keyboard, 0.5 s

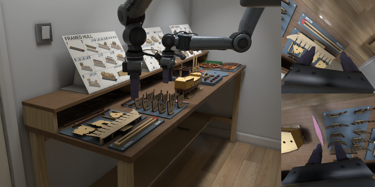R 142 343 1424, 0 100 0, -46 0 -89, 42. L -21 287 1006, 1 100 0, -4 0 -100, 82. Base. Camera 1277, 0 28 96, 100 1 0

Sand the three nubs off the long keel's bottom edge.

R> d27 f12 w19 q3 L> a15 f32 w33 q18
